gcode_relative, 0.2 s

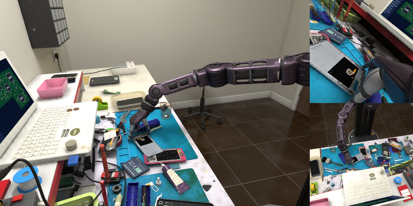R 647 -349 777, 2 10 -99, 96 29 5, 59, tips 12 -10 103, 12 87 104, 6 37 62, -8 33 56, -18 33 50. Camera 718 367 1281, -18 -88 -44, -98 21 -3

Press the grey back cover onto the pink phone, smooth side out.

G91 G1 X0.3 Y-0.7 Z-0.4 A-0.3 B-0.4 C-0.2 S59.4
